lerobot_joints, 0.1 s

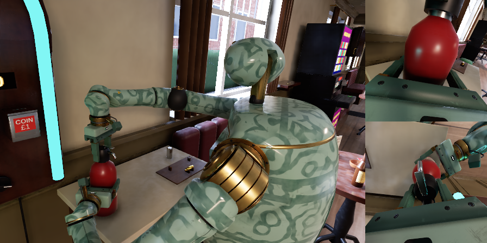R joints 100 -6 -91 50 -124 114 16, 547 34 240, 1 -2 -100, -3 100 -2, 52. L joints 41 29 -55 76 -40 39 -117, 549 29 124, 36 -93 1, -93 -36 -1, 93. Torso joints 384. Base. Camera 3 649 647, 35 -88 -32, -92 -38 6
{"right_j1.pos": 100.3, "right_j2.pos": -5.6, "right_j3.pos": -90.7, "right_j4.pos": 49.6, "right_j5.pos": -123.7, "right_j6.pos": 113.9, "right_j7.pos": 15.7, "right_grip.pos": 47, "left_j1.pos": 41.4, "left_j2.pos": 29.1, "left_j3.pos": -55.4, "left_j4.pos": 76.4, "left_j5.pos": -39.9, "left_j6.pos": 38.8, "left_j7.pos": -116.8, "left_grip.pos": 84, "t1.pos": 384.3, "forward.pos": 0.0, "left.pos": 0.0, "turn_left.pos": 0.0}

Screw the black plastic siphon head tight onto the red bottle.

{"right_j1.pos": 99.7, "right_j2.pos": -5.7, "right_j3.pos": -89.5, "right_j4.pos": 49.6, "right_j5.pos": -124.9, "right_j6.pos": 114.4, "right_j7.pos": 27.5, "right_grip.pos": 40, "left_j1.pos": 41.5, "left_j2.pos": 29.0, "left_j3.pos": -55.5, "left_j4.pos": 76.3, "left_j5.pos": -40.0, "left_j6.pos": 38.6, "left_j7.pos": -116.6, "left_grip.pos": 75, "t1.pos": 384.2, "forward.pos": 0.0, "left.pos": -0.1, "turn_left.pos": 0.0}
